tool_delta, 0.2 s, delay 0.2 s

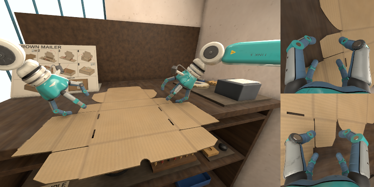R 140 168 433, -52 81 27, 45 -1 89, 72, tips 0 -43 123, 43 0 123, 0 43 123, -42 0 123. L -238 168 347, 36 81 46, 49 -59 64, 73, tips 0 43 123, 42 0 123, 0 -44 123, -43 0 123. Base. Head -5 21. Camera 203, 0 35 94, 100 0 0

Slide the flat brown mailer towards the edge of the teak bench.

R495497502501500501501t500500500i500500500m500500500r487500500 L498495501500500500512t500500500i500500500m500488500r500500500 B500500500
